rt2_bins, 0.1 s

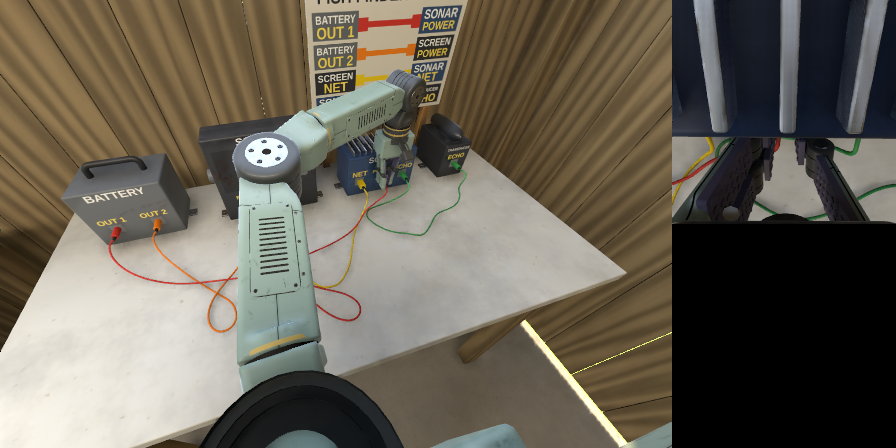R 774 -341 863, 7 0 -100, 1 -100 0, 14. Base. Head -17 47. Camera 233 -24 1321, 66 -20 -73, -30 -95 0

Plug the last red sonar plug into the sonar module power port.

0 128 128 128 128 129 128 188 128 128 128 128 128
